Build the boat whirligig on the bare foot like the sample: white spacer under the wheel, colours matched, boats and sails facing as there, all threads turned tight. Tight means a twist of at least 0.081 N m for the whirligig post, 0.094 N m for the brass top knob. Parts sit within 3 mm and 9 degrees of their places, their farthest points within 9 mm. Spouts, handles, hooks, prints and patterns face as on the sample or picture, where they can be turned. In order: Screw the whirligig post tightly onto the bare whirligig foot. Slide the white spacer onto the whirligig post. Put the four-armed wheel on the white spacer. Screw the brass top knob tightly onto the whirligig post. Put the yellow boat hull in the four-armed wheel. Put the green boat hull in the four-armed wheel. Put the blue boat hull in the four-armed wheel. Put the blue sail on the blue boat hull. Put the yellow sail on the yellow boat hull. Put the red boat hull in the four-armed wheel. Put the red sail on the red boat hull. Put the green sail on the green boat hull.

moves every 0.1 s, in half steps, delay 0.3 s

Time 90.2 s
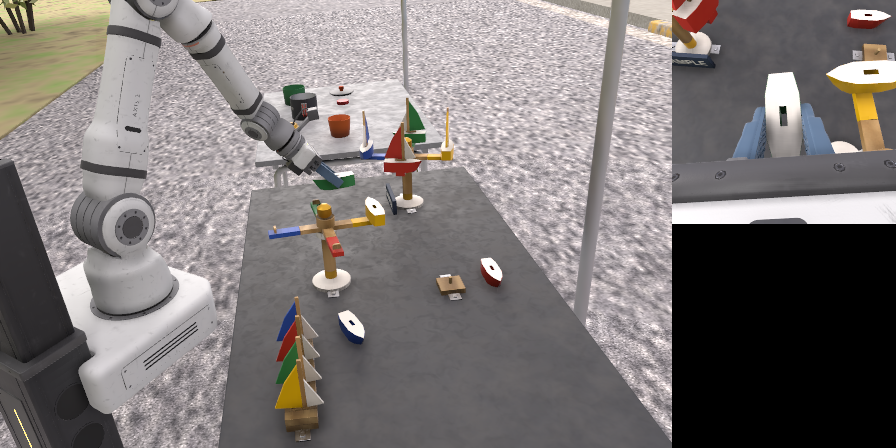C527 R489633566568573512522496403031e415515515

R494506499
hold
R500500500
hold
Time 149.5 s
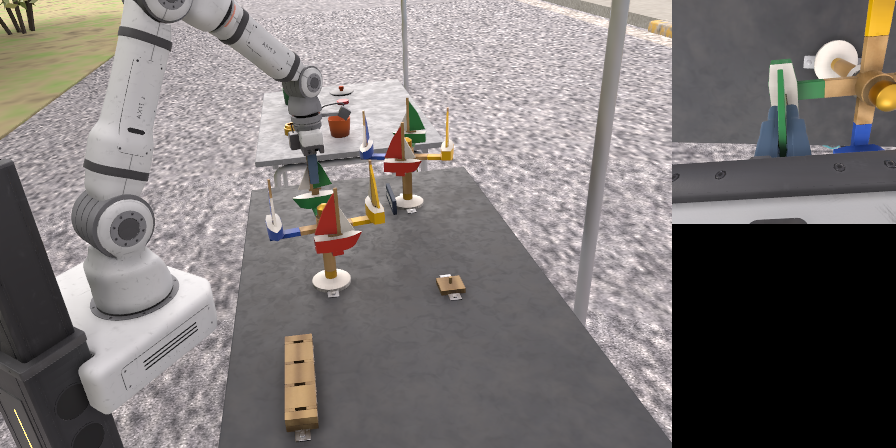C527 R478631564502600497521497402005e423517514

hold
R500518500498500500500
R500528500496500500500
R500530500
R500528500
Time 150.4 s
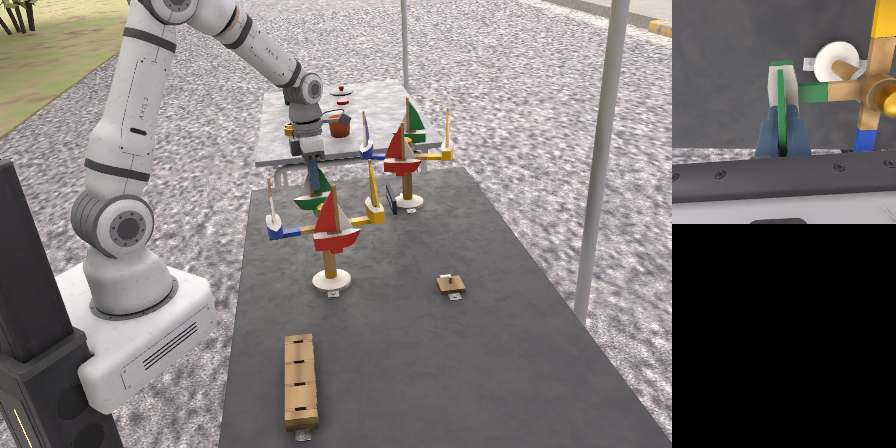C527 R478635564502600495521495402005e425519516

hold
R502506496508502501500
R503488494514502503525
R502486496512502503500
hold
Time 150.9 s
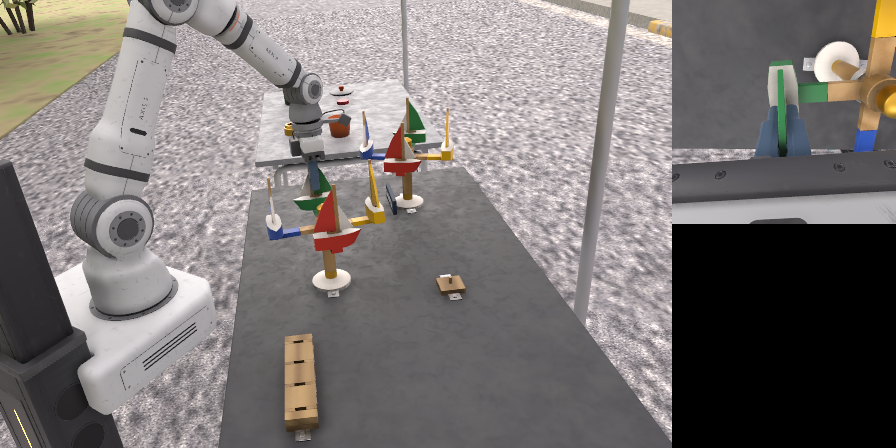C527 R478635564502600495521495402005e425519517

hold
hold
hold
R500496498
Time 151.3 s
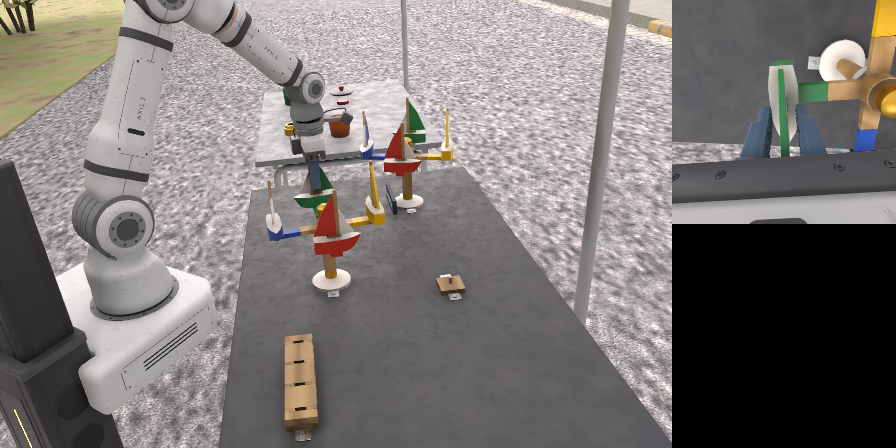C527 R478633564500600502520502402027e424518513

R500480500
R500460500
R500436500
R500420500
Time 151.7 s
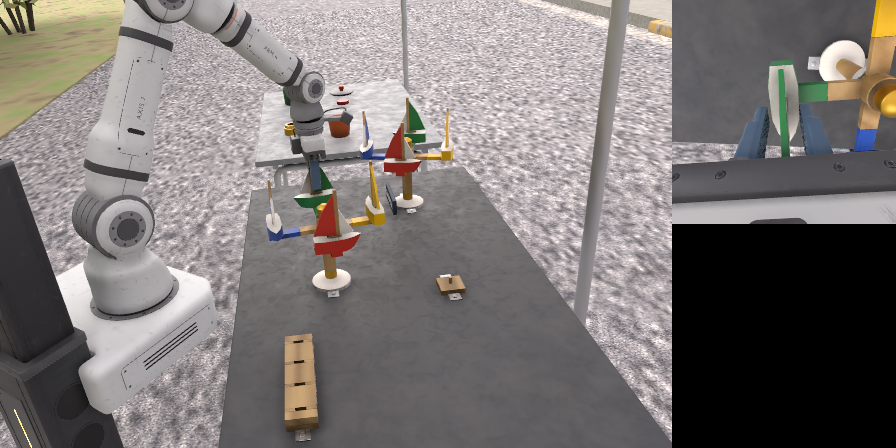C527 R479633563500600502520502402030e424517513

R500412500
R498412500
R500426500
R500446500
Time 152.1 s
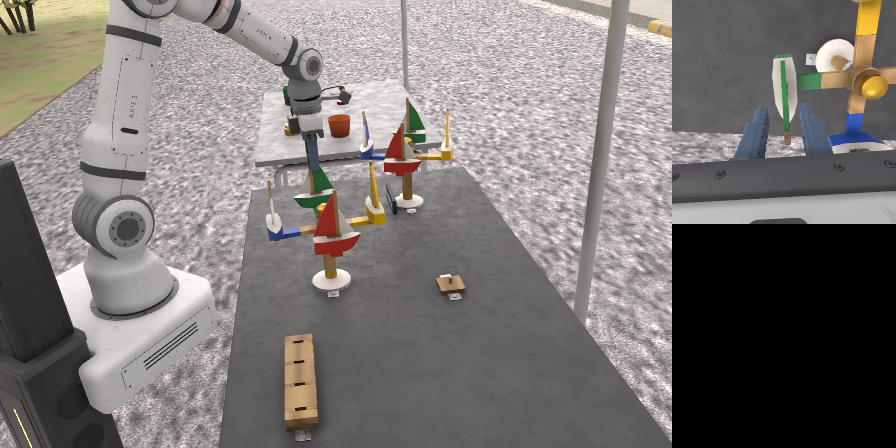C527 R479619564501600502520502402030e419515509

R500472500
R500490500
hold
hold
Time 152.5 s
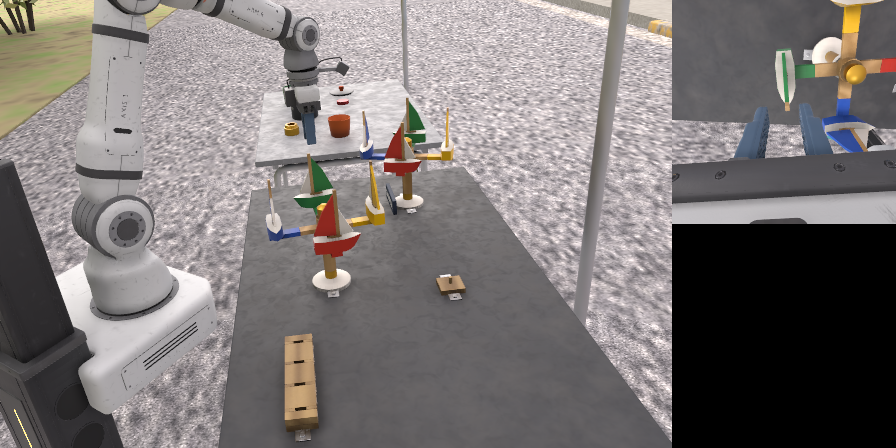C527 R478605563501600502520502402030e414512504

R500500498500500500518
R501498492
R505492474500502500500
R508484457500506500500
R512482437500510500500
R514488423500514500500
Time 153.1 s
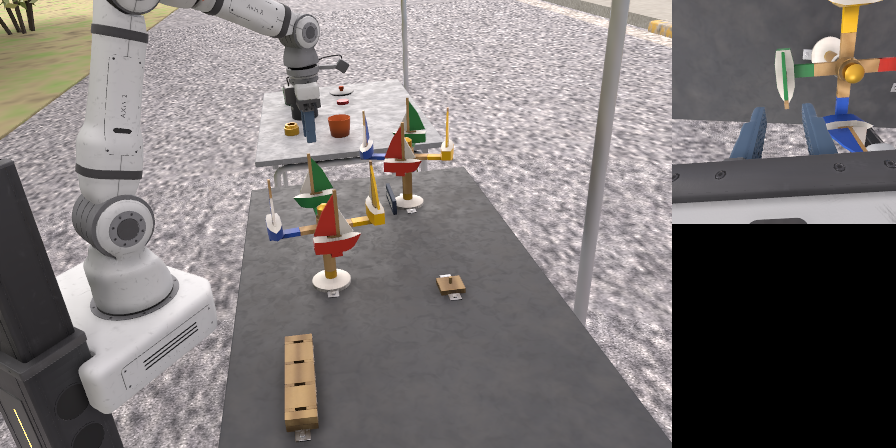C527 R479604563500600502520502402039e414512504

R514506417498516500500
R514524421498516500500
R513552435498518500500
R511576453498518500500
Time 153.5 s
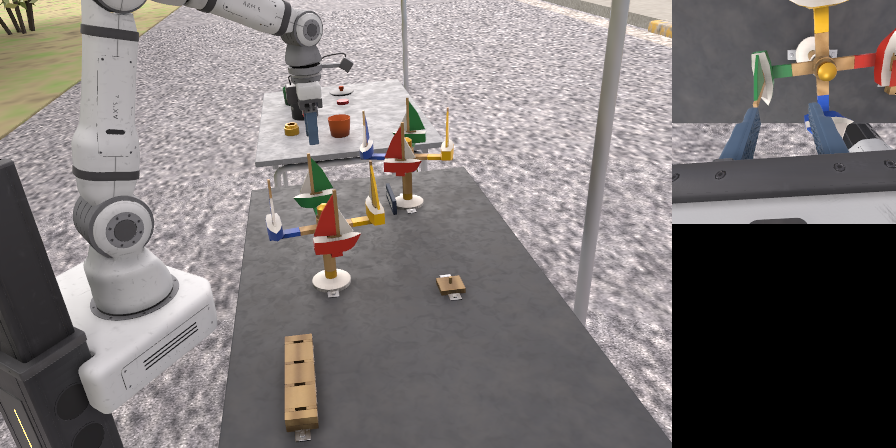C527 R481601551501600502513502401048e411510498

R507594473496512500500
R503600488498506500500
R500598498
R500590500
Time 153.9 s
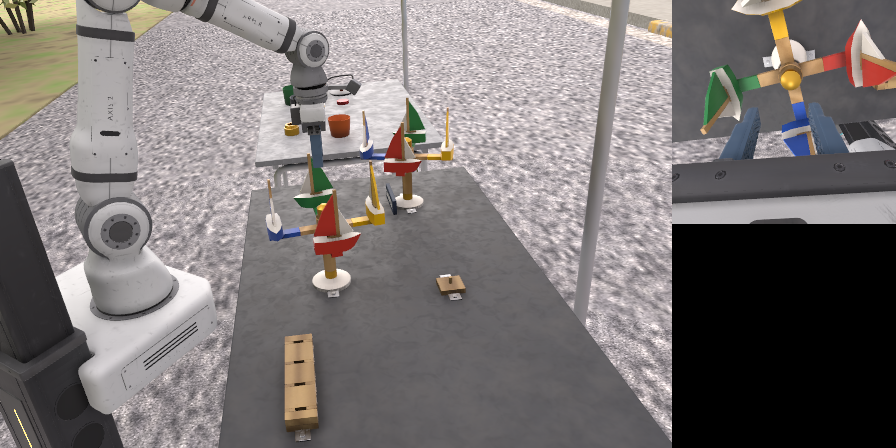C527 R483611537501600501500501400048e411510495

R500572500
R500550500
R500524500
hold
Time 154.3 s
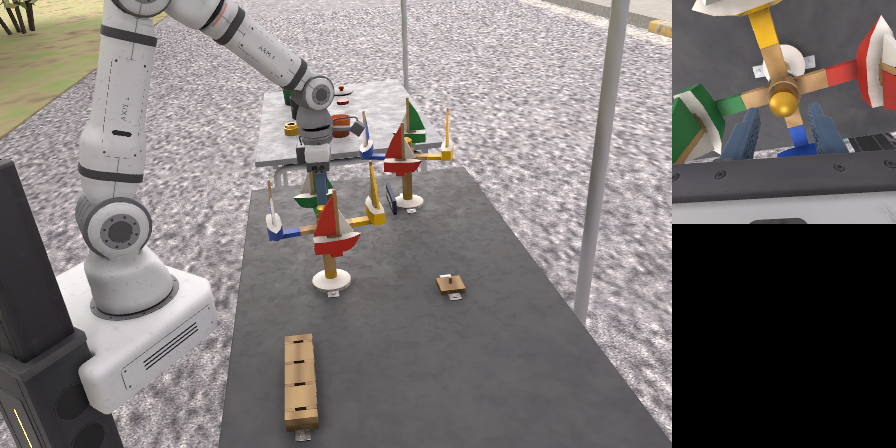C527 R484631536500600500498500400048e421513500

hold
hold
R498500500500500500460
R498500500500500500460
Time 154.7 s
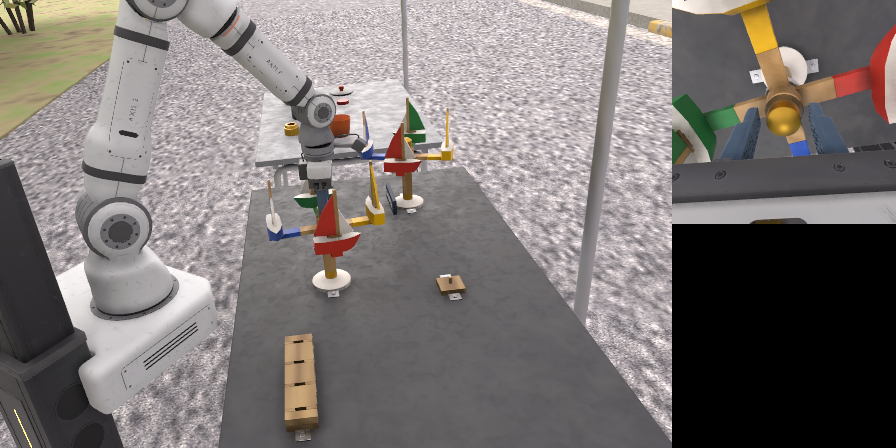C527 R484638536501600500498500400048e425515502

R500500500500500500460
hold
hold
hold
R500498500500500500460
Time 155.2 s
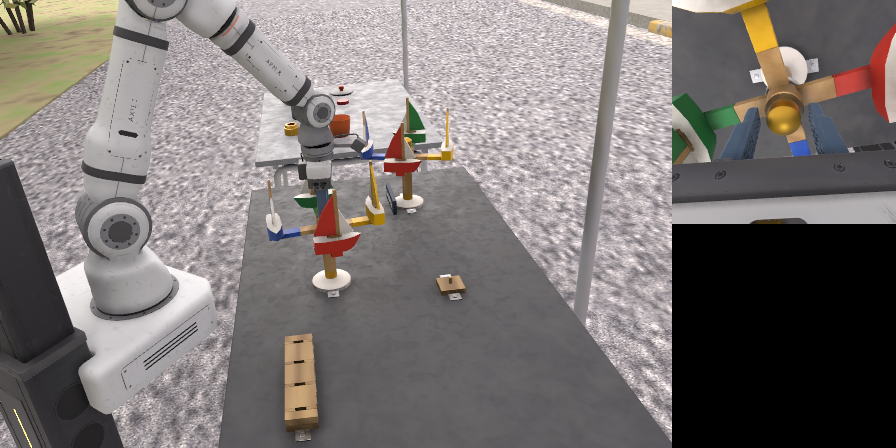C527 R484638536501600500498500400048e425515502

hold
hold
hold
R500498500500516500500
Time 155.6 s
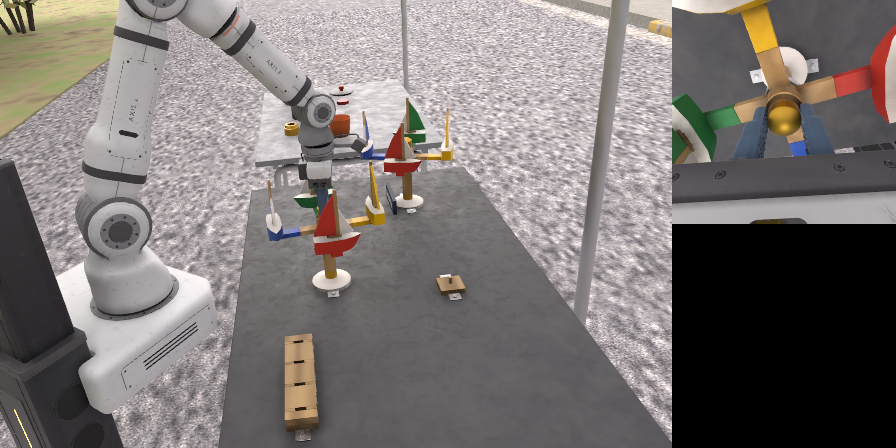C527 R484638536501600500498500400031e425515502

R500498500500544500500
R498498500500566500500
R498498500500576500500
R500498500500576500500
R500498500500576500500
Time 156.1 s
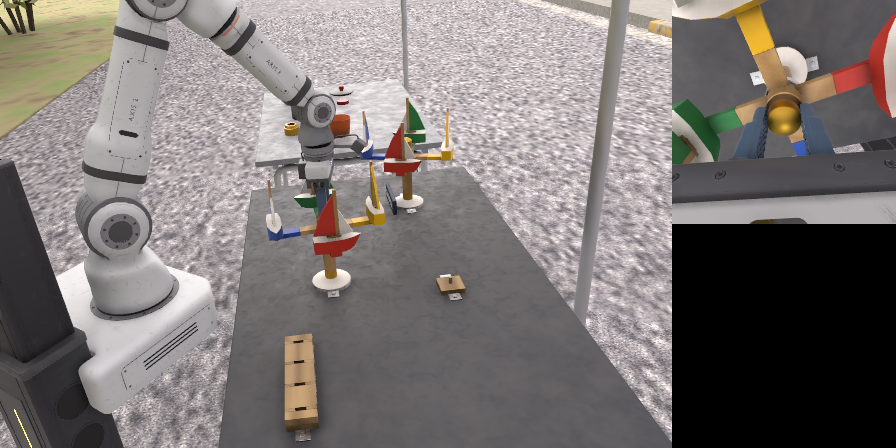C527 R484638536501600500486500401031e425515502

R500498500500564500500
R500498500500536500500
hold
hold
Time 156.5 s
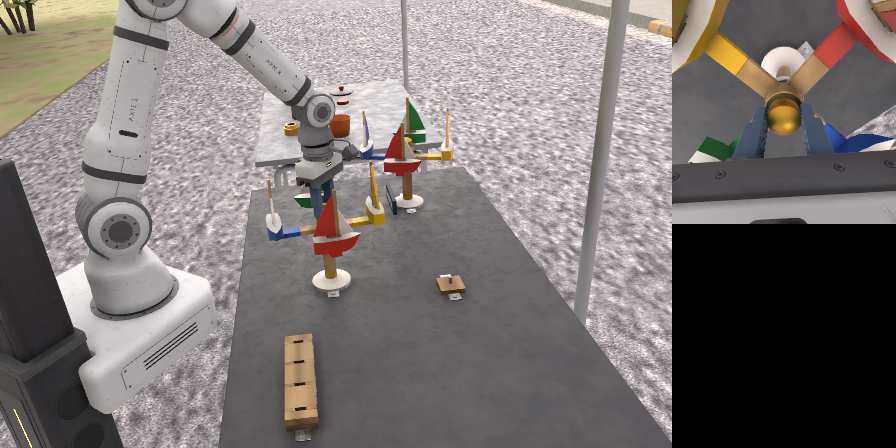C527 R484638536501600500440501420032e425515502

R500498498500504500519
hold
hold
R500500500
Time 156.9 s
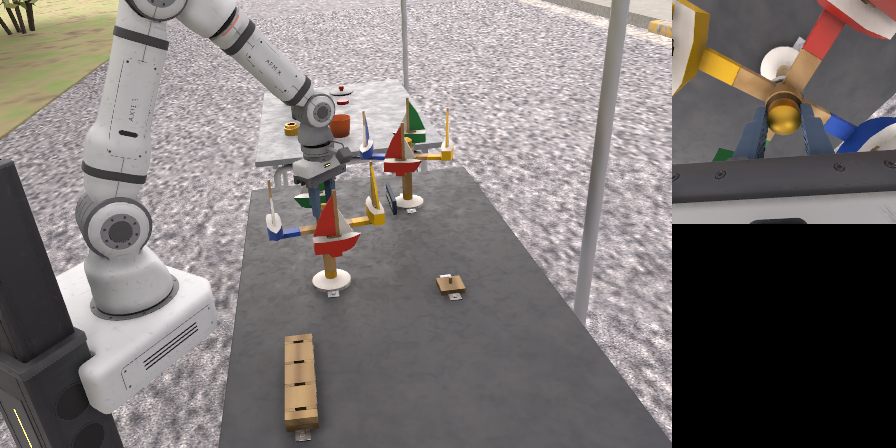C527 R484638536501600500429501430031e425515502

R500498500
R500478500
R500454500
R498426500
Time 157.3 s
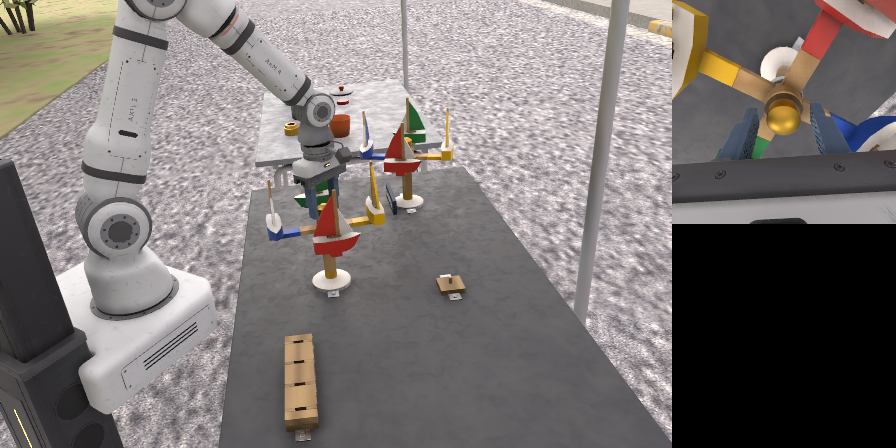C527 R484638536501600500428501431050e425515502

R500408500
R500400500
R500402500
R500418500
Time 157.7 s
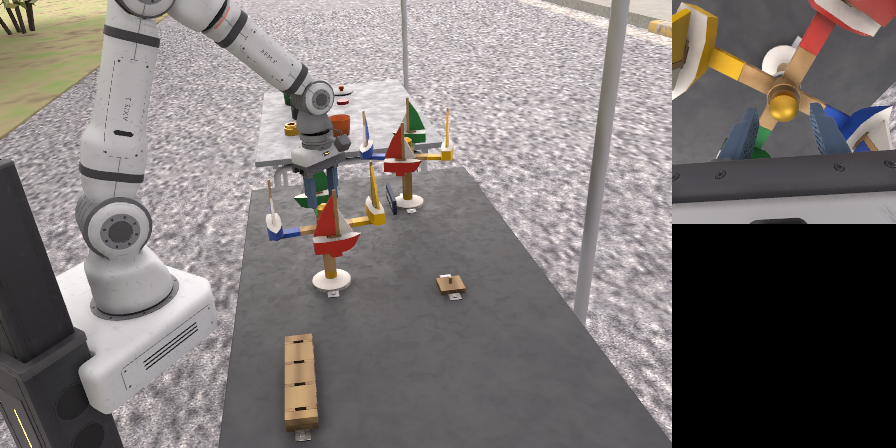C527 R484629536501600500428501431050e420513499

R500440500
R500468500
R500488500
hold
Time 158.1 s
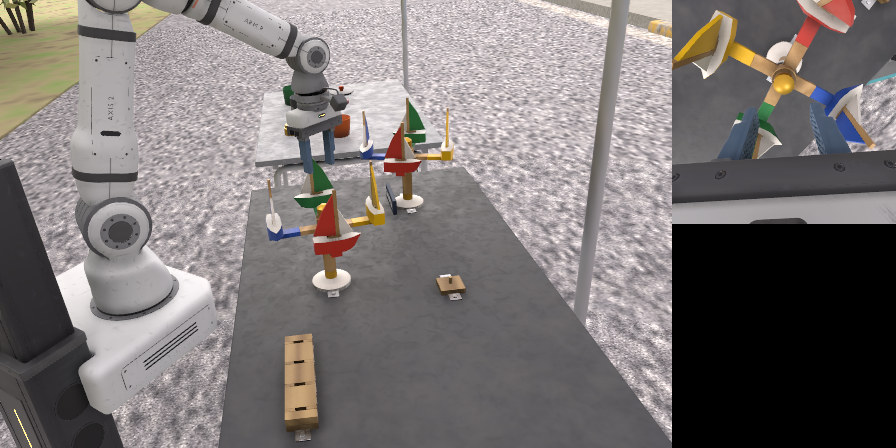C527 R484610535501600500428501431050e410510494

hold
hold
hold
hold
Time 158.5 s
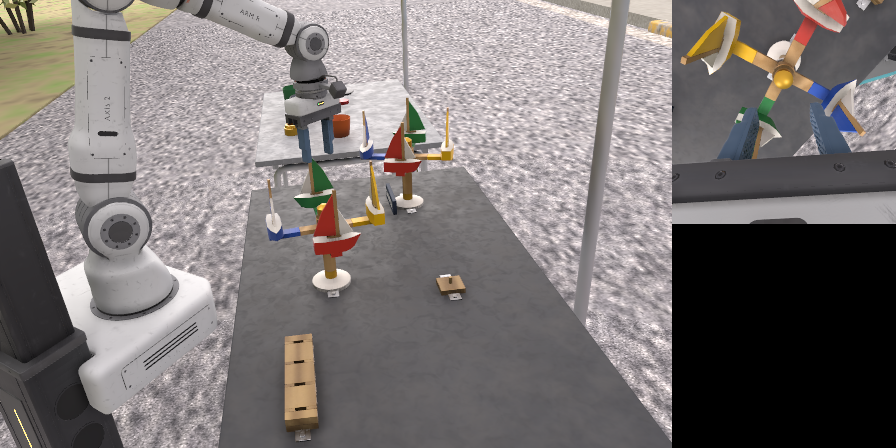C527 R483605535501600500428501431050e409509493

hold
hold
hold
hold
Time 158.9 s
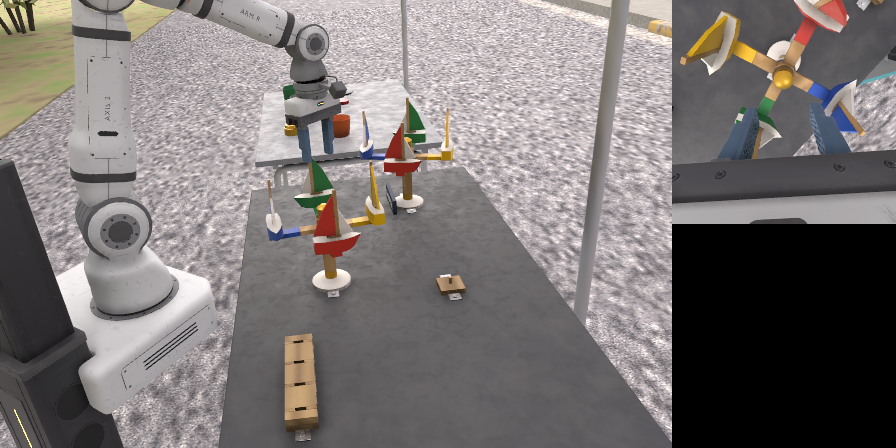C527 R483605535501600500428501431050e409509493

hold
hold
hold
hold
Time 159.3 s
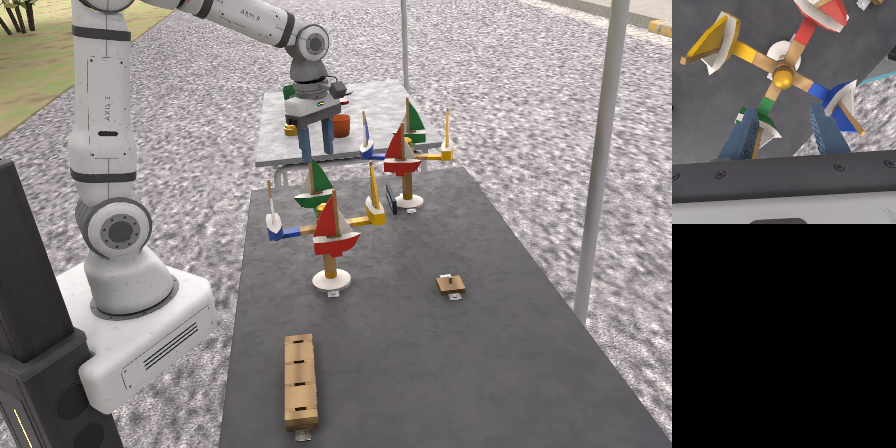C527 R483606535501600500428501431050e409509493

done
